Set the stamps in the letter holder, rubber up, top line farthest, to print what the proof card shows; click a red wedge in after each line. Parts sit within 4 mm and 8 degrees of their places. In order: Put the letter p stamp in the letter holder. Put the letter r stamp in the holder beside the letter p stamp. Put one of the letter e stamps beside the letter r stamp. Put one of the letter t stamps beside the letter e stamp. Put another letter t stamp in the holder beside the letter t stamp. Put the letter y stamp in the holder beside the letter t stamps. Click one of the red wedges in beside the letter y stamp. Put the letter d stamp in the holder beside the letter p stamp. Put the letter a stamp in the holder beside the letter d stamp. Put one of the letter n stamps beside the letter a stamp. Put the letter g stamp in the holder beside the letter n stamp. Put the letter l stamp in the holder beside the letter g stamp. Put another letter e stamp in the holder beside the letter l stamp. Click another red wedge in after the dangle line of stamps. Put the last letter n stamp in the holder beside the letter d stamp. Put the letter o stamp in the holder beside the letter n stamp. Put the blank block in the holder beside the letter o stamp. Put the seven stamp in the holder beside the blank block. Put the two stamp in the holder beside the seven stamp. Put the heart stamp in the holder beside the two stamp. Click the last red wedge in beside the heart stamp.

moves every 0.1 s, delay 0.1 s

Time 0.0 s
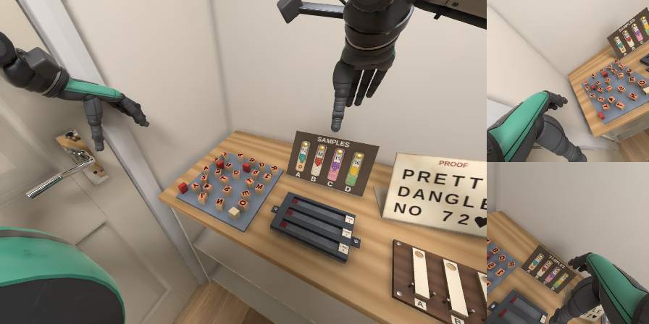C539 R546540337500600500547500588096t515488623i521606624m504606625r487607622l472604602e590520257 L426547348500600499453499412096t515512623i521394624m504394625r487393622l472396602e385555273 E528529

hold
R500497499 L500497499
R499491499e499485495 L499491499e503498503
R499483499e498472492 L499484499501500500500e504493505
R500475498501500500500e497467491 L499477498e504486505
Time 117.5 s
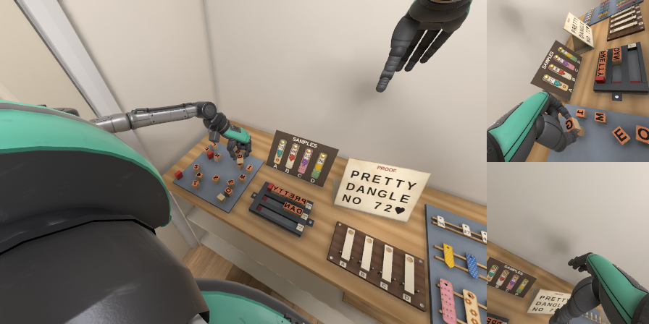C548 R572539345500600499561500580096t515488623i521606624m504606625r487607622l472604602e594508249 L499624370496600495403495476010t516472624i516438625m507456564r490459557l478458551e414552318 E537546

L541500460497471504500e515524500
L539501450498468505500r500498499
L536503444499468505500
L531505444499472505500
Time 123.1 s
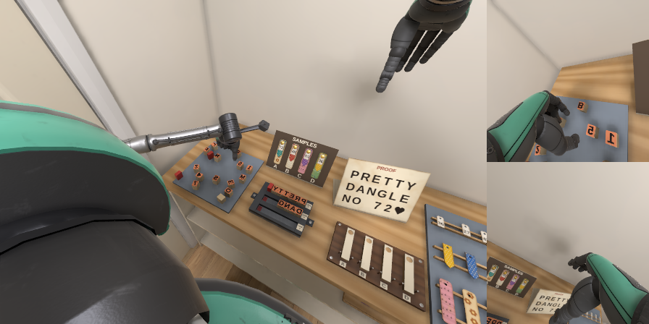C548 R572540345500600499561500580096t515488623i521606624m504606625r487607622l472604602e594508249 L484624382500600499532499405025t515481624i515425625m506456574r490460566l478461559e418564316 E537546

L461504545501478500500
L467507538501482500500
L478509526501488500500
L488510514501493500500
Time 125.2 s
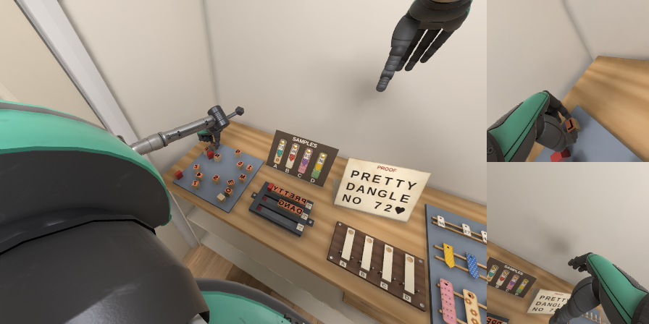C548 R572539345500600499561500580096t515488623i521606624m504606625r487607622l472604602e594508249 L466636402500600500563500422012t515473624i515437626m506456574r490460566l478461559e427570318 E537546

L500500500t501489497i501511496m500500497r500500497l501500498
Lt502485496i502513496
L500497500i502513496m500500497r500500497l501500497
L500492500m500500497r500500497
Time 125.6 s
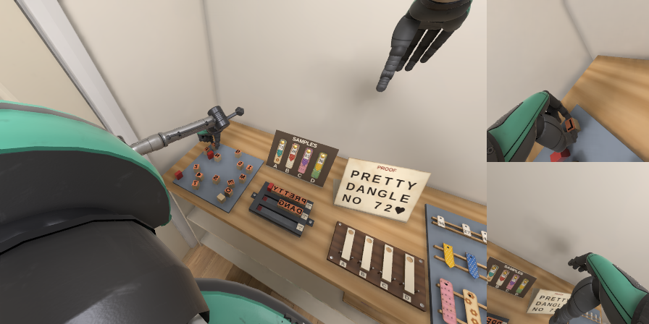C548 R572539345500600499561500580096t515488623i521606624m504606625r487607622l472604602e594508249 L466636402500600500563500422010t515473624i515439625m507456572r490460564l479461558e427570318 E537546

L500484500t501486497m500500497r500500497l501500498
L500477499m500500497r500500497l500500498
L502475497500501500500
L505478494500503500500m500500497r500499497l500500498
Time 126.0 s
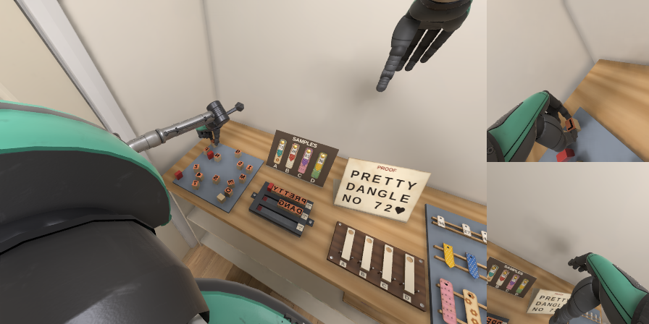C548 R572539345500600499561500580096t515488623i521606624m504606625r487607622l472604602e594508249 L466630402500600500563500422010t515472624i515439625m507456568r490460561l479460555e426568319 E537546

L512485486499507500500e490490499
L520493476498512501500m500500497r500499498l500499498
L529498465498518501500
L536500457497522501500m500499498r500499498
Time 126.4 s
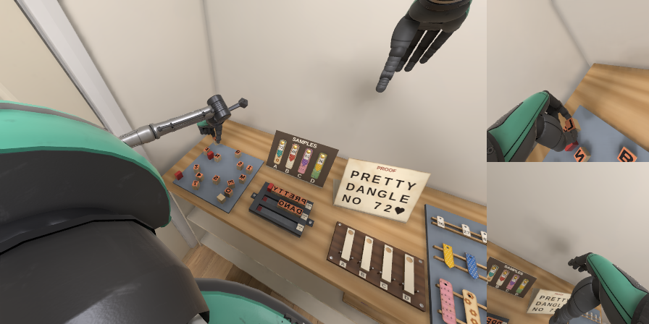C548 R572540345500600499561500580096t515488623i521606624m504606625r487607622l472604602e594508249 L473624395499600499551500414010t515472624i515439625m507456564r490459557l479460552e420564318 E537546

L539500453496524501500
L540500452495525501500r499499499l500499499
L540500452495526500500
L540500453495526500500e500501500
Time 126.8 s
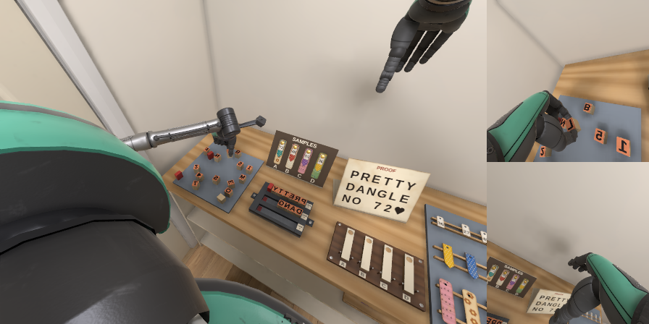C548 R572540345500600499561500580096t515488623i521606624m504606625r487607622l472604602e594508249 L487624377496600495523496403011t515472624i515439625m507455563r490458556l478459552e418564316 E537546

L539500453495525500500e504503502
L539500453495525499500
L540500452495525499500
L540501453495524499500
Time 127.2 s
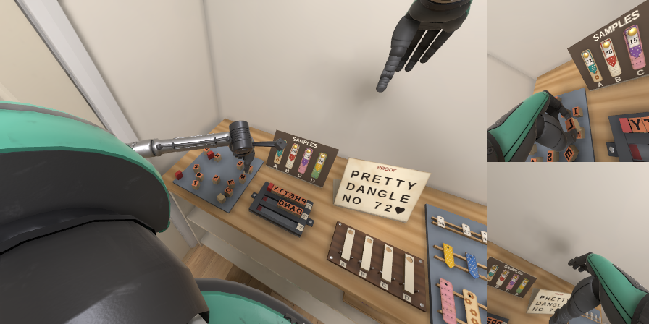C548 R572539345500600499561500580096t515488623i521606624m504606625r487607622l472604602e594508249 L504624357494599490485489402011t515472624i515439625m507455563r490458556l478458551e420566316 E537546

L537505458495521498500
L533508464496518498500
L524511474497513499500
L515512484498507499500
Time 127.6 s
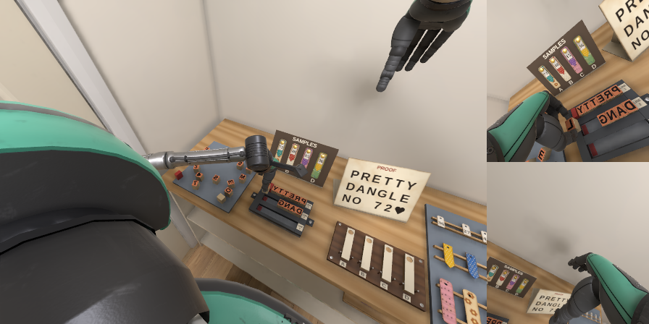C548 R572539345500600499561500580096t515488623i521606624m504606625r487607622l472604602e594508249 L521626337491599486452483414011t515472624i515439625m507455563r490458556l478458551e428574315 E537546

L508511492
L504508497
L501505499500500500500
L500502500
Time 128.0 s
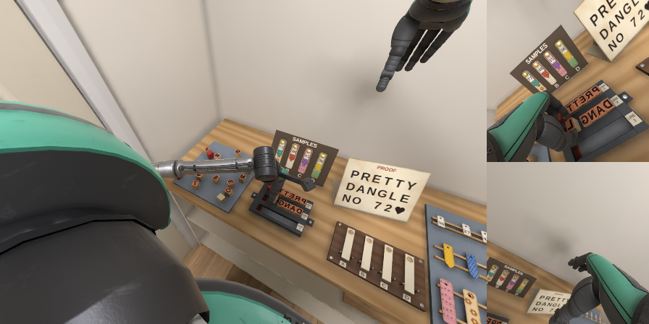C548 R572539345500600499561500580096t515488623i521606624m504606625r487607622l472604602e594508249 L524630334491598485449483416011t515472624i515439625m507455563r490458556l478458551e430576315 E537546

hold
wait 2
L500501500
L501503500
L502505499500499500500
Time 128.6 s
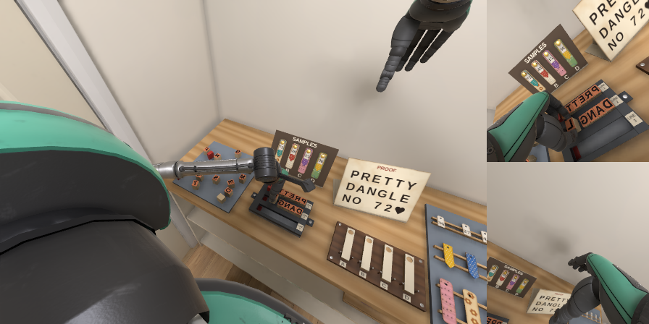C548 R572539345500600499561500580096t515488623i521606624m504606625r487607622l472604602e594508249 L524631334491598485449482416011t515472624i515439625m507455563r490458556l478458551e430576314 E537546

L502505499
L501505500
L502503501501500500500
L502502500503500499500
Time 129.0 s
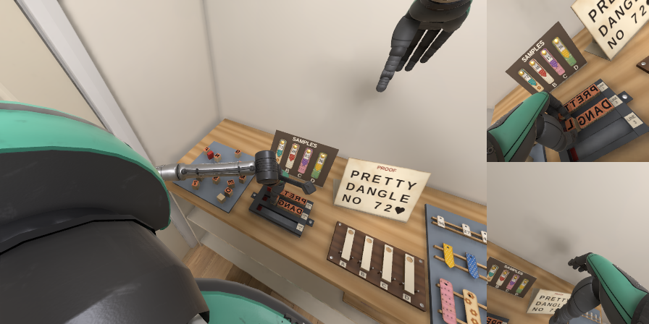C548 R572539345500600499561500580096t515488623i521606624m504606625r487607622l472604602e594508249 L525633334491598485450483415011t515472624i515439625m507455563r490458556l478458551e431578314 E537546

L501503498505500497500
L500504496507500495500
L499505496508500495500
L499505496508500495500
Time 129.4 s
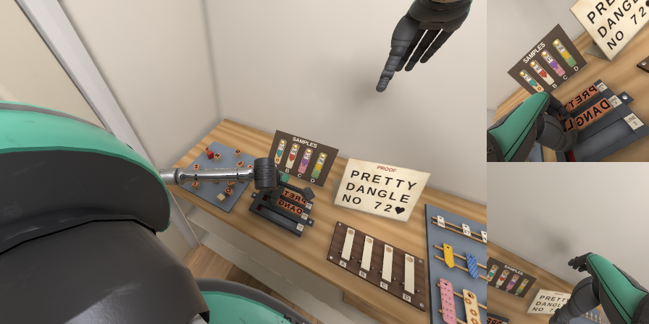C548 R572539345500600499561500580096t515488623i521606624m504606625r487607622l472604602e594508249 L526635333495600492449490414011t515473624i515439625m507455563r490458556l478458551e429578312 E537546

L500503497506500496500
hold
hold
L500501500t501487496i502512496r500499500
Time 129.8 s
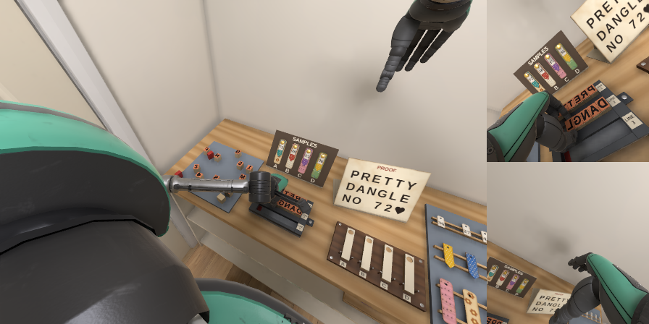C548 R572539345500600499561500580096t515488623i521606624m504606625r487607622l472604602e594508249 L526636332500600500449500414011t515473624i515439625m507455563r490458556l478458551e427579310 E537546

Lt500494499i501505499
Lt500501500i500499500r500501500
Lt500501500r500501500
L500501499t500502500i500499500
L499500499t500502500i500498500
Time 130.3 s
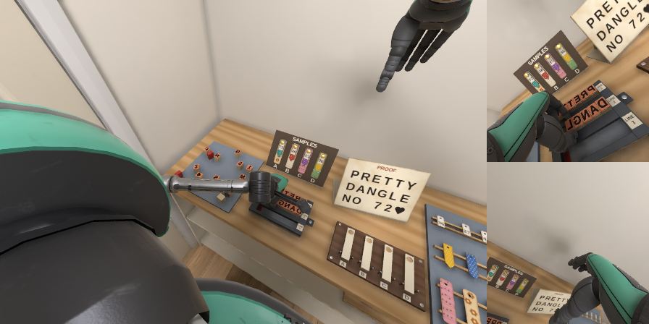C548 R572539345500600499561500580096t515488623i521606624m504606625r487607622l472604602e594508249 L526636332500600500449500414013t515474624i515437625m507455563r490458556l478458551e427579310 E537546

L499499499t500504500i499496500
L499497499t500508500i499489500m500502503r500500503l500501504
L499495499t501505500i500488500m500502505r500501503l500501503
L500493499t500502500i500489500m499501509r500501507l501502505e500496504
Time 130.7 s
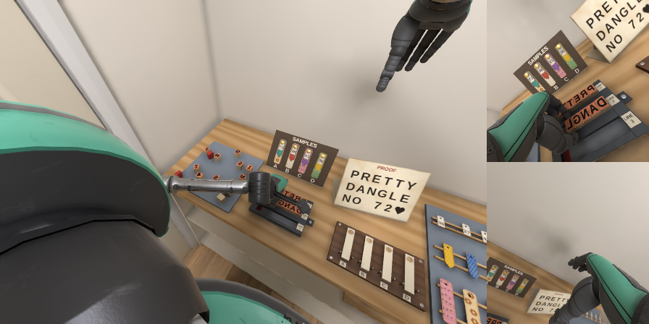C548 R572539345500600499561500580096t515488623i521606624m504606625r487607622l472604602e594508249 L525636332500600500449500414019t515479624i515433625m507456564r490458557l478459552e427579310 E537546

L500486500i500491500r500501505l501501504
L500479502i500493500m500499505l500500503
L499476504500501500500i500498500r500500502l500500502
L498479508500504500500i500503500r500500502
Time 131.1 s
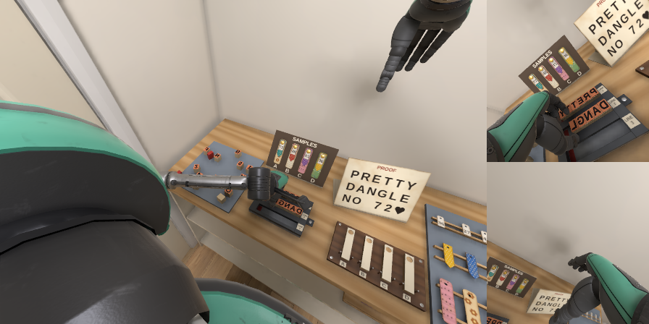C548 R572539345500600499561500580096t515488623i521606624m504606625r487607622l472604602e594508249 L525630332500600500449500414027t515481624i515422625m506457573r490460563l478461558e426576312 E537546

L494486521500509501500i500504500m500500501r500500502l501500501
L487493534500514501500i500503500l501500501
L476498540500520500500
L466500541500524500500
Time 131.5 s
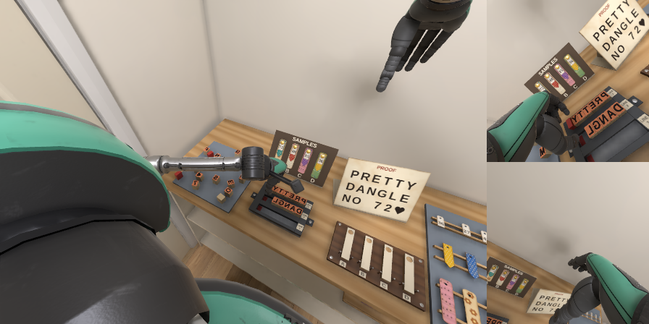C548 R572539345500600499561500580096t515488623i521606624m504606625r487607622l472604602e594508249 L522624340499600500439499421025t515481624i515425625m506456574r490460565l479461559e422569316 E537546

L454500531500527500500
L447500518500527499500
L445503504499524499500
L449506495499520499500
